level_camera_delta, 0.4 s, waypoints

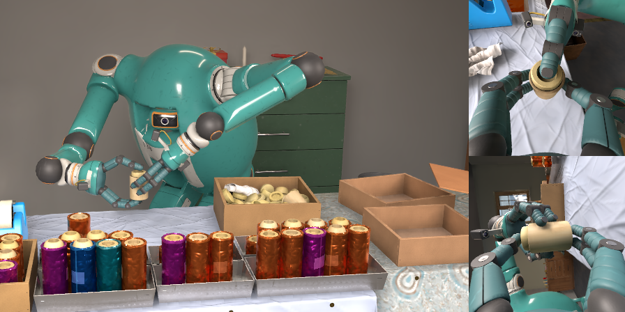R -237 551 1811, 98 9 -18, -9 100 1, 75, tips 0 -47 146, 12 44 146, -12 46 147. L -227 549 1809, -75 66 0, 0 0 100, 39, tips 0 28 145, 12 -27 146, -12 -28 146. Camera 644, 1 25 97, 100 -2 0

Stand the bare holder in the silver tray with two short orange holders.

R500503500500500500489t500505500i500492500m500492500 L500500500500500500485t500468487i500523492m500525491
